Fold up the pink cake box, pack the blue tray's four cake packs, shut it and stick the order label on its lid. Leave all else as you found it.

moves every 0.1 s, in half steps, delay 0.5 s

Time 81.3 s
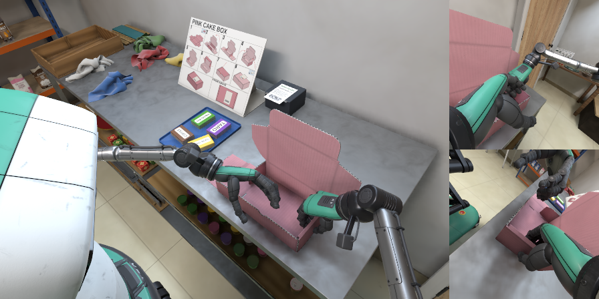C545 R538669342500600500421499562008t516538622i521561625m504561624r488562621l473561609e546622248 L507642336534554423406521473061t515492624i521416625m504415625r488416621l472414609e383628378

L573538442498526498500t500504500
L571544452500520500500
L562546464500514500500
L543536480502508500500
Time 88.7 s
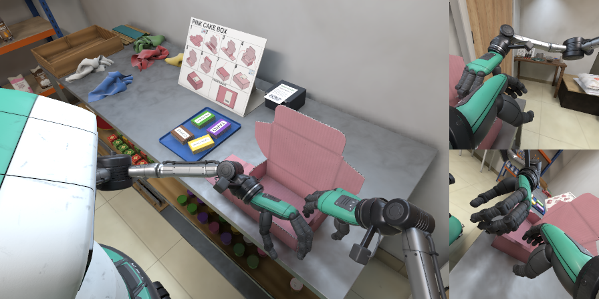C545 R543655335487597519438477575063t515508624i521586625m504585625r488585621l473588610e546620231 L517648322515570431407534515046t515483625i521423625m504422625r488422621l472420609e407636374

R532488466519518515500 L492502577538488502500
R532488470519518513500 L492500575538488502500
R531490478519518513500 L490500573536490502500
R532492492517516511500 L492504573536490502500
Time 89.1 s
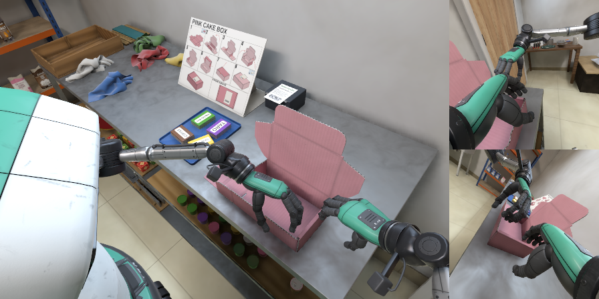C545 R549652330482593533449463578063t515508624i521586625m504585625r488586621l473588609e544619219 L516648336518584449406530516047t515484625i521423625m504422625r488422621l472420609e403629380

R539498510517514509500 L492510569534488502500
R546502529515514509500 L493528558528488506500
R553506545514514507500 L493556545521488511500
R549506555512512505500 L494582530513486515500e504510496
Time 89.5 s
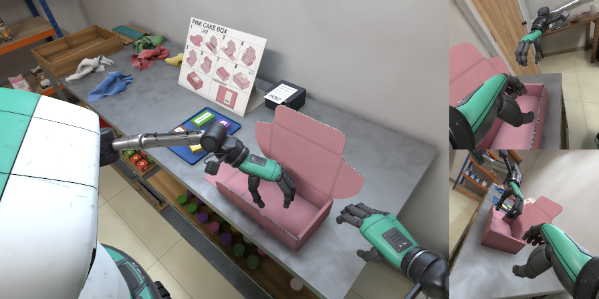C545 R556649324479584550465446577063t515508624i521586625m504585625r488586621l473588610e541616209 L515649354520595477404524515047t515484625i521423625m504422625r488422621l472420609e400623383

R543508560510510503500 L493598518507484516500
R525506559508508502500 L495592510503488514500
R501504554 L496576502
R478502537e503504518 L498546500500498502500
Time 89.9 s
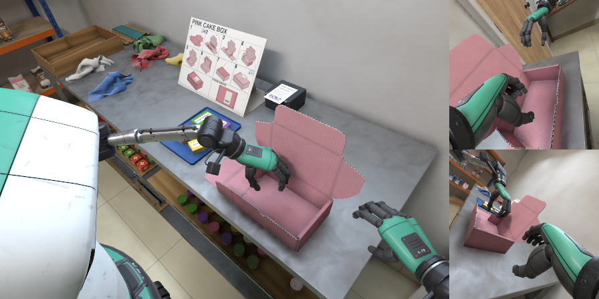C545 R564648330479578559475438574063t515508624i521586625m504585625r488586621l473588610e540622213 L513655365518598495402518512047t515484625i521423625m504422625r488422621l472420609e398621384

R461502512500500500500 L496530498
R453504491
R447506483i502502500 Lt503500501
R445504485i502502501
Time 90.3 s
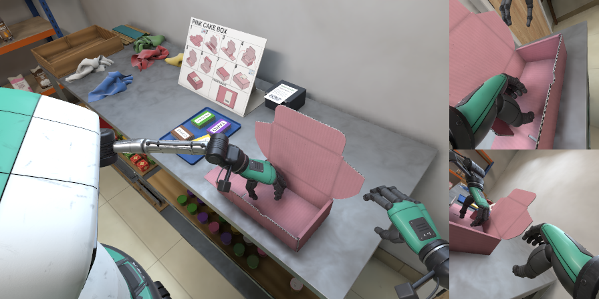C545 R569649343481574564480433571063t515508624i521586625m504585625r488586621l473588610e541628225 L513671368509600499401509504048t515485624i521423625m504422625r488422621l472420609e400625382

R442502493i503502501 Lt505499501
R444502505
R449502515i502502500 Lt506499501
R461502516 Lt506500501
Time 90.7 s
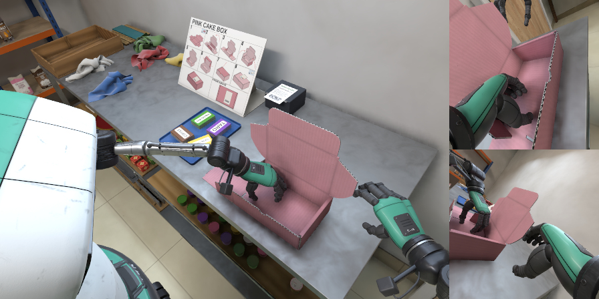C545 R562649341481574565481432571062t515508624i519584625m504585625r488586621l473588610e540628220 L513672368508600500400508504048t512485624i521423625m504422625r488422621l472420609e401625382

hold
Ri501502500
Lt506500501
hold
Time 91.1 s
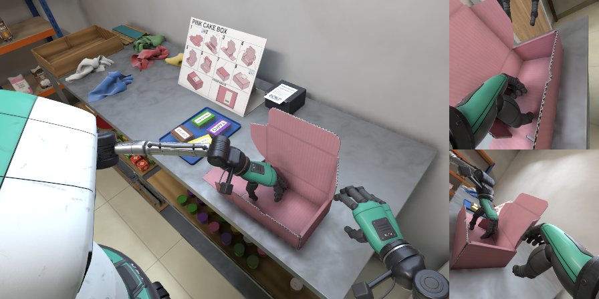C545 R550649341481574565480433571063t515508624i521585626m504585625r488586621l473588610e538627215 L512672368508600500400508504047t513484624i521423625m504422625r488422621l472420609e401625382

R496500508i500503499e504494504 Lt507500502
R485500521
R480502527
R482502529i500503500 L496530496t507500501
R496500500
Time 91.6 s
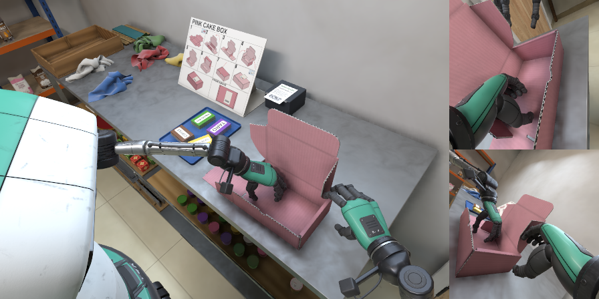C545 R548649341481574565480433571063t515508624i522585626m504585625r488586621l473588610e538627215 L513672369508600500400508504047t514484624i521423625m504422625r488422621l472420609e401625382

R515496453498500500500
R517494419492504498500t500506500i500494500m500495500r500495500l500497500 Lt507500500
R499490416482508495500i500494500 Lt507500500
R476490433474510494500i500494500m500495500r500495500l500497500
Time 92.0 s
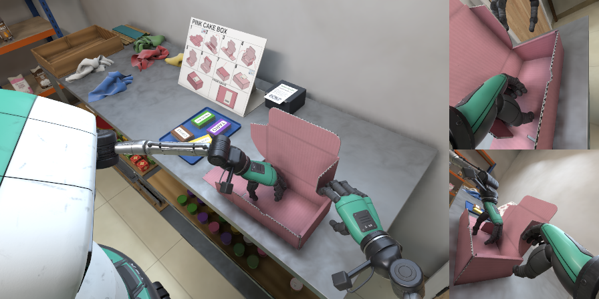C545 R544649346481574565480433571063t515508624i521586625m504585625r488586621l473588609e539627218 L513671369508600500400508504047t514484625i521423625m504422625r488422621l472420609e401625382

R463492452467510492500t500504500i500496500m500496500r500496500l500497499
R459498480468510494500t501508500i500496500m500498500l500496500
R461502512470510496500t500501500i500498500m500498500l499500500e517476515
R460506536472510500500t500505500i500497500m500498500l500498500e523516545 Lt508501501
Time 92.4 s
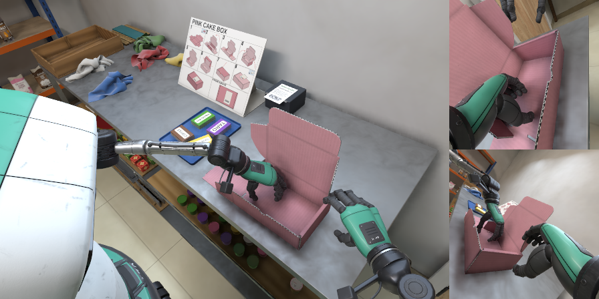C545 R545648331485579559481439577054t515512624i521581625m504581625r488582621l473585610e538619206 L513672369508600500400508504047t514484624i521423625m504422625r488422621l472420609e401625382

R459510552470512498500t500498500i500500501m500499500
R454512563468512496500l500498500
R454516569468514496500i500501500m500501500
R458524571470512496500 Lt508501501
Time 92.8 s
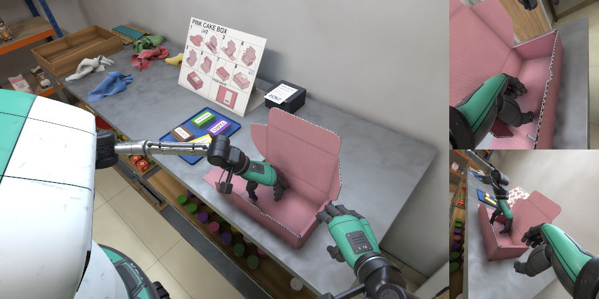C545 R537648327492591541485458590046t515517624i521578625m504578625r488578621l472582609e541605202 L512672369508600500400508504046t514483624i521423625m504422625r488422621l472420609e401625382

R470546568476506497500 L498518496
R486568567482502497500 L498504496t508503501i500498500m500498500r500498500l500498500
R499588554490500499500 L500466494t508511500i500492500m500493500r500493500l500493500
R506594540496498498500 L498422494t506513500m500493500r500493500l501495500
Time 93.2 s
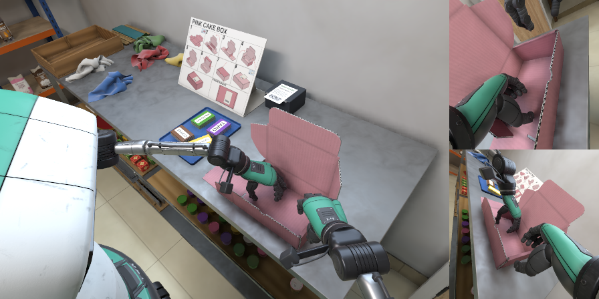C545 R528651339497598521492479598047t515516624i521578626m504578625r488578621l472580609e546615220 L512672369508600500400508504046t515484624i521423625m504422625r488422621l472420609e401625382

R505582518 L483396491499502484500t497507499
R502562504500500500500 L463402486498504470500t493501500r500498500l500498500
R500536498 L443426485498508464500t494498500e398466500
L438446494496514464500t496498500
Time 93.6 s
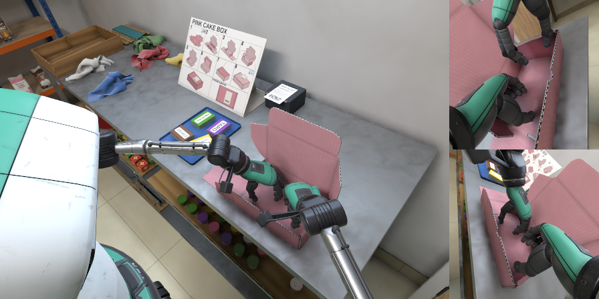C545 R525665351499600509493491599047t515516624i521578625m504578625r488578621l472580609e545625239 L512668368508600499400508504057t522489625i521418626m504418625r488417621l472415609e400624383

L434472504492522468500
L431490512492526472500
Rt502500501 L431500518493526474500
L435504518493526476500e428480468
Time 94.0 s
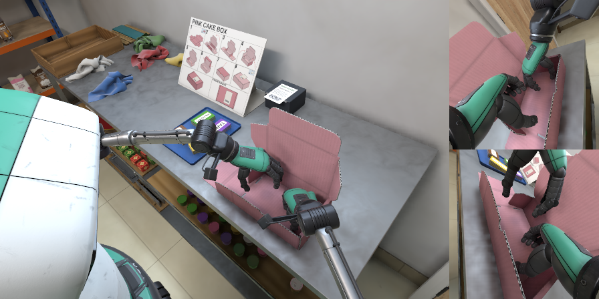C545 R526672353499600508493492599047t514516624i521578625m504578625r488578621l472580609e543628241 L506650366524597499403524507063t517493625i521415625m504415625r488414621l472412609e388618384

L441512517493526478500e446504467
Rt502500502 L451526513493530478500e466524470
L465540510491532478500
L482550505491532478500
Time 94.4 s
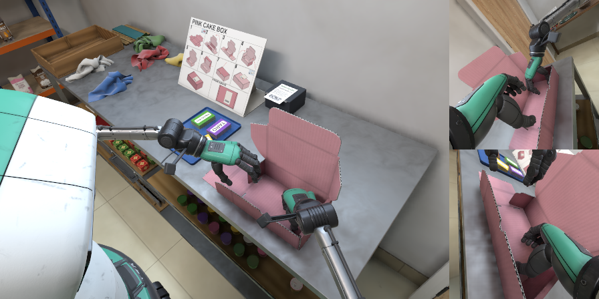C545 R526672353499600507493493599047t514516624i521578625m504578625r488578621l472580609e543628242 L491646367544589488414546522062t515492625i521415625m504415625r488414621l472412609e367609380

Rt502501501 L494550500491526484500
Rt503501501 L500536498493516490500
R502532496 L502518500498508496500
Rt503501500 L502508502
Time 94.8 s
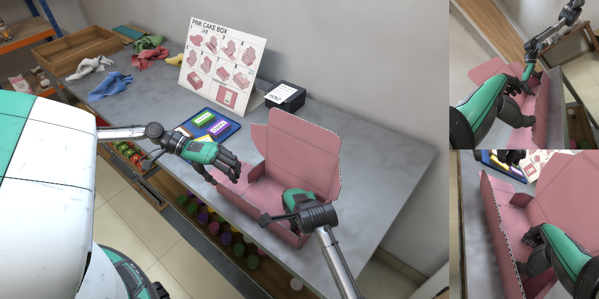C545 R526672353499600507493493599047t514516625i521578625m504578625r488578621l472580609e543628242 L482650369552582476425557534062t515492625i521415625m504415625r488414621l472412609e360612374

hold
hold
hold
hold
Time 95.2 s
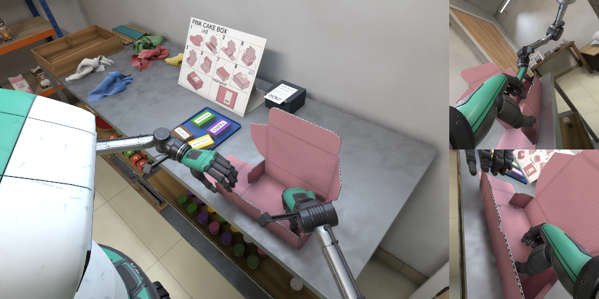C545 R526672353499600507493493599047t514516625i521578625m504578625r488578621l472580609e543628242 L481657368555576466436565541062t515492625i521415625m504415625r488414621l472412609e363621372

hold
L502500500
Rt503501501
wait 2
L515506513498496500500
Rt504501500 L527510524498494500500
L536508534500494500500
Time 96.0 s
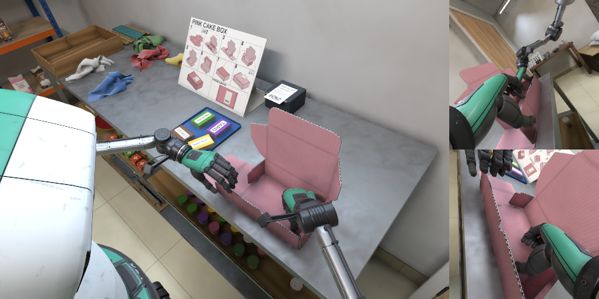C545 R526672353499600507493493599047t515516624i521578625m504578625r488578621l472580609e543628242 L481657368555576466435565541062t515492625i521415625m504415625r488414621l472412609e363621372

L540502536
Rt504501501 L548498531
L555498523e551518517
L559498509
L558500497
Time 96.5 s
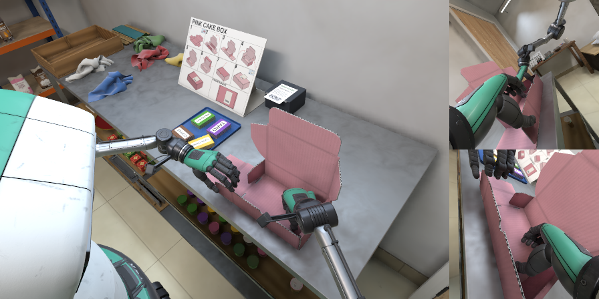C545 R526672353499600507493493599047t515516624i521578625m504578625r488578621l472580609e543628242 L485659371556576467434565539062t515492625i521415625m504415625r488414621l472412609e366625373

L555500483t498499500
L548502471
L538502462t498498500
Rt504502501 L527504454
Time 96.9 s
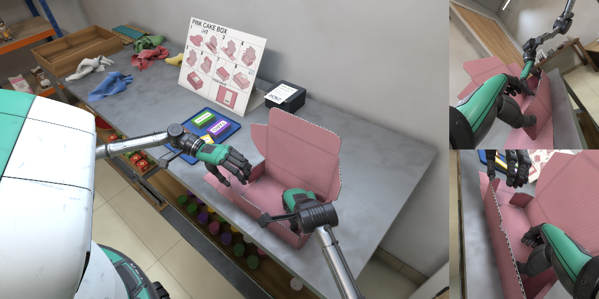C545 R526672353500600507493493599047t515516624i521578625m504578625r488578621l472580609e543628242 L494658375556576467434565539063t516493625i521415625m504415625r488414621l472412609e376629375

L515502455
L508504459
L500504470t501498500e492494500
Lt502498500
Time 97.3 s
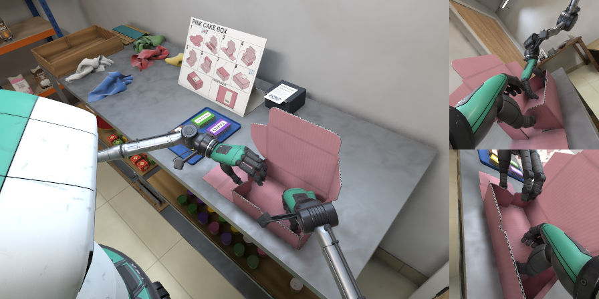C545 R526672353500600507493493599047t515516624i521578625m504578625r488578621l472580609e543628242 L504658371556576468434565539063t515493624i521415625m504415625r488414621l472412609e383632376

L498500530
L494500574498500500500t503499500
Rt503501501 L479500595498500498500
L461506592t501501500
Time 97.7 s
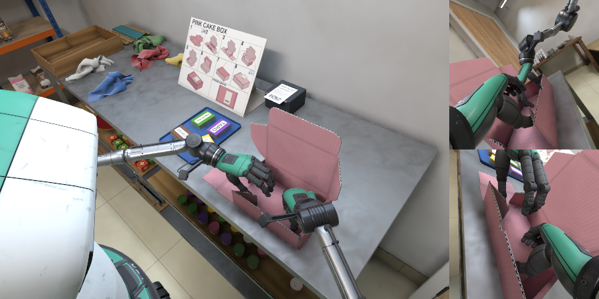C545 R526672353499600507493493599047t515516624i521578625m504578625r488578621l472580609e543628242 L506658361556576468434565539062t513492624i521415625m504415625r488414621l472412609e383632375

L445508585498502498500
L436508580e480486503
L434508578498502498500e480482505
L434508578498502500500
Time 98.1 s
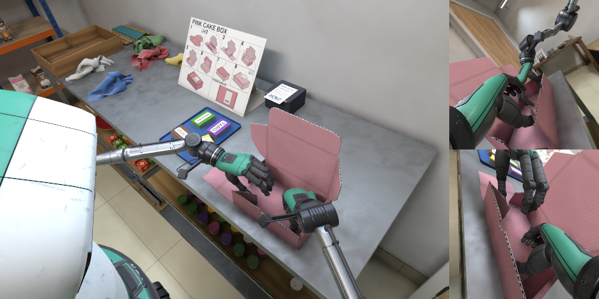C545 R526672353499600507493493599047t515516625i521578625m504578625r488578621l472580609e543628242 L504658372556576467435565538061t515491624i521415625m504415625r488414621l472412609e383632376

L434508576498504500500
L436510574
L449524559500502500500
L466536540
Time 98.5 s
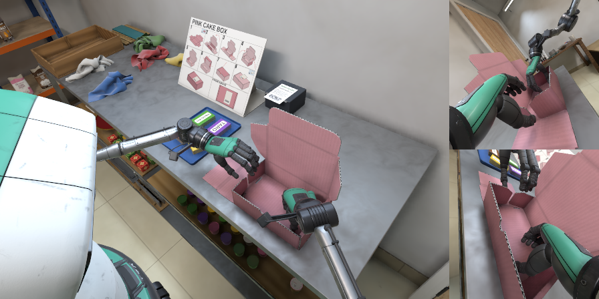C545 R526672353499600507493493599047t515516625i521578625m504578625r488578621l472580609e543628242 L492659388557574466436567538062t516491624i521415625m504415625r488414621l472412609e379629376

L487538519
Rt503502500 L498530508
L502520504
hold
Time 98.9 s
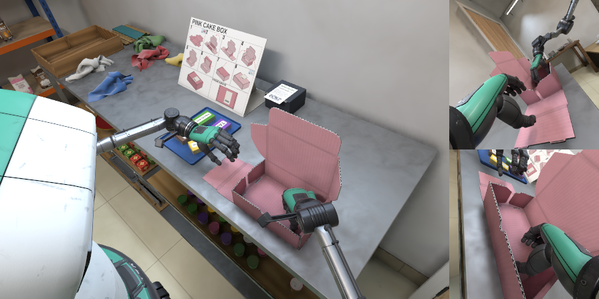C545 R526672353499600507493493599047t515516625i521578625m504578625r488578621l472580609e543628242 L480661401557574465437567539062t516492624i521415625m504415625r488414621l472412609e379628376

L502504502t499501500
Lt499502500
L504504502
L510504497
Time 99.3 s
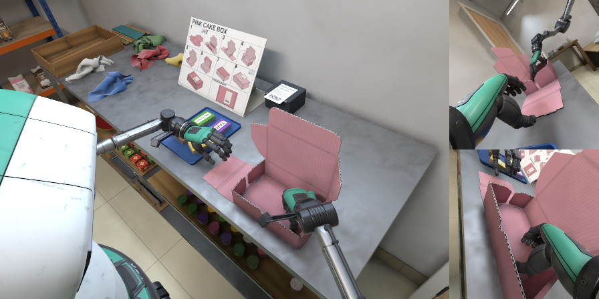C545 R526672353499600507493493599047t515516624i521578625m504578625r488578621l472580609e543628242 L477667404557574464437567539061t516491624i521415625m504415625r488414621l472412609e381630376

L516504491t499503500
L519504487e502498502
L519502489e502498502
L514496493t500503500e500498502
Rt504501501 L512488493e496498502
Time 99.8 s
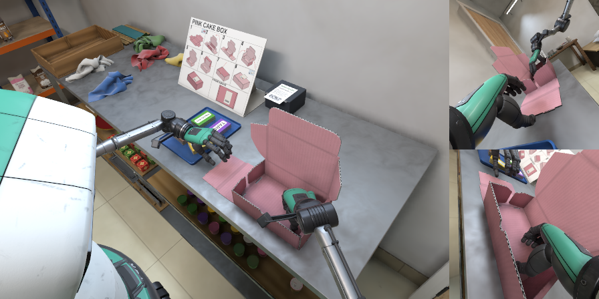C545 R526672353499600507493493599047t515516624i521578625m504578625r488578621l472580609e543628242 L477667404557574465437567539061t515491624i521415625m504415625r488414621l472412609e381630376

L510478495t501498500
L512466495t502495501
Rt504502501 L516460491t502493501
L523458483t502491501
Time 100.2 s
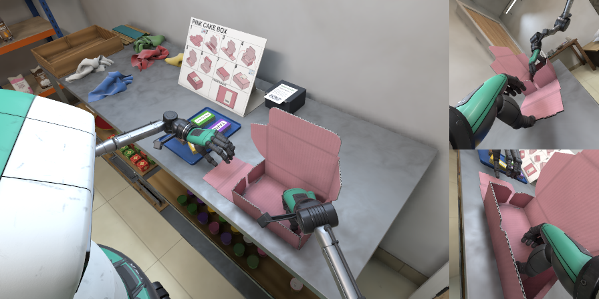C545 R526672353500600507493493599047t515516624i521578625m504578625r488578621l472580609e543628242 L479667402557575465437567540065t514494624i521415625m504415625r488414621l472412609e381629376

L529462478t503487501
L535466474t504484501
L540474470t504482500
Rt505503500 L546484463t505480500
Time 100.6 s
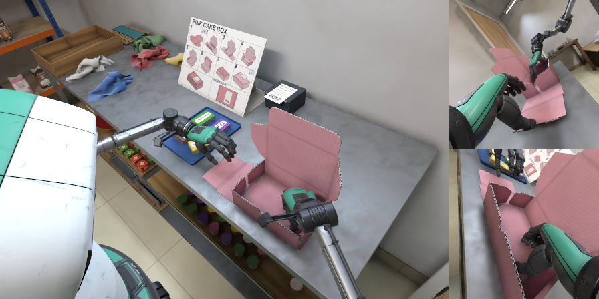C545 R526672353500600507493493599048t515515624i521578625m504578625r488578621l472580609e543628242 L481661401557575465437566540071t513501624i521415625m504415625r488414621l472412609e379628377

L550498459t504481500
L546502463t503491500
L525480483t499504501e506496506
L502464504t498509501
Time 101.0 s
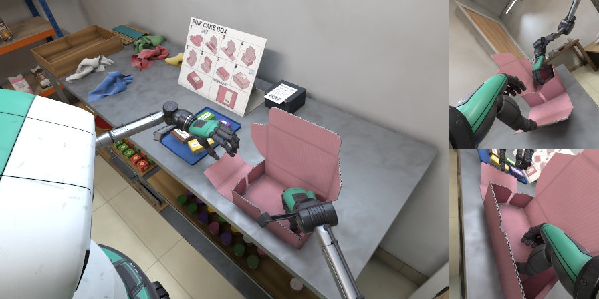C545 R526672353500600507493493599048t514515625i521578625m504578625r488578621l472580609e543628242 L484653398556575466436566540071t513501624i521415625m504415625r488414621l472412609e378626378

L472472530t498510500
L451498549
Rt503501501 L439528560
L441548557
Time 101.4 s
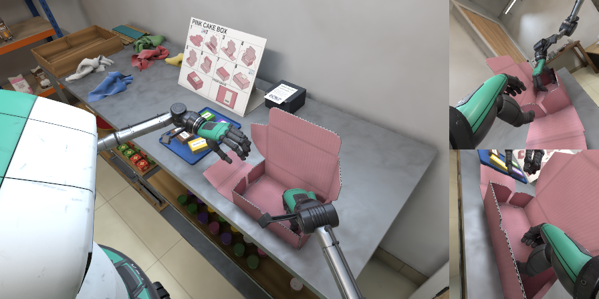C545 R526672353499600507493493599046t516517624i521578625m504578625r488578621l472580609e543628242 L493651390556575465437567540052t517481624i521415625m504415625r488414621l472412609e381627378

L451566549e502508496
L464574534e510512497
Rt503502501 L481572511
L497560486
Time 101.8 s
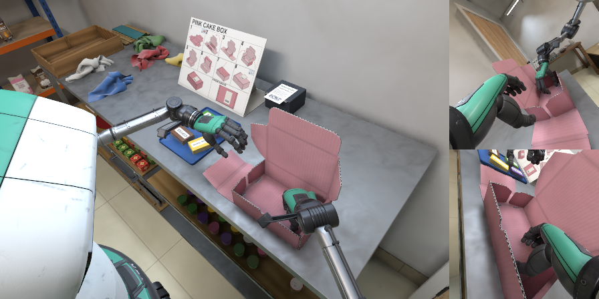C545 R526672353499600507493493599047t516516624i521578625m504578625r488578621l472580609e543628242 L486647396557574465437567539062t515492624i521415625m504415625r488414621l472412609e377625378

L524536459
Rt503502501 L545512439
L547488441
L538470456
